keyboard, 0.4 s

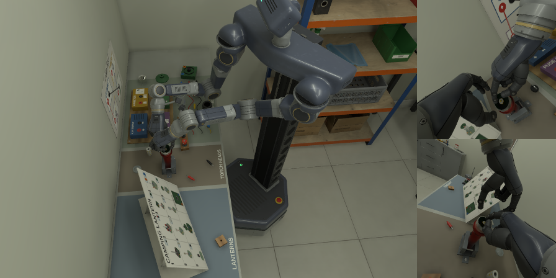R -207 1214 884, 16 96 -21, -17 -19 -97, 0, tips 33 78 95, 29 109 122, 6 40 64, -10 37 59, -22 37 55. L -200 1168 815, -4 100 0, 100 4 4, 50, tips 15 -14 124, 24 -79 125, 6 -80 126, -10 -40 66, -21 -39 59. Base. Camera 1379, 0 81 59, 100 0 0

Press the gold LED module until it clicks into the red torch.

R> d2 f7 w4 L> x1
